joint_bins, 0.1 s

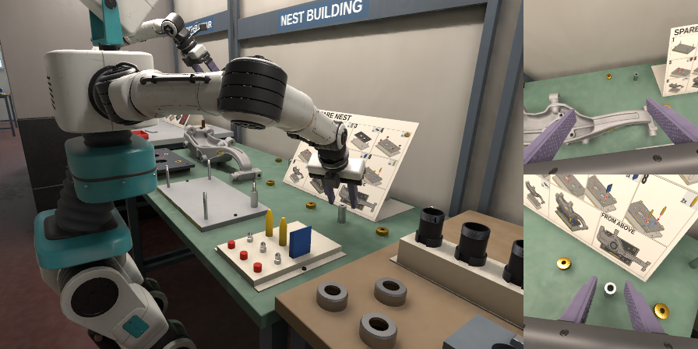R joints 105 74 -124 101 -89 33 -1, 553 -355 46, 54 27 -80, 45 -89 0, 50. L joints 148 57 -117 120 -86 76 59, 489 250 329, 62 0 -79, -1 -100 0, 128. Torso joints 332. Base. Camera -98 -931 384, 53 79 -30, 83 -55 0

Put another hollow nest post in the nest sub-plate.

123 126 127 126 127 123 128 99 128 128 128 128 128 128 128 255 128 128 128 128
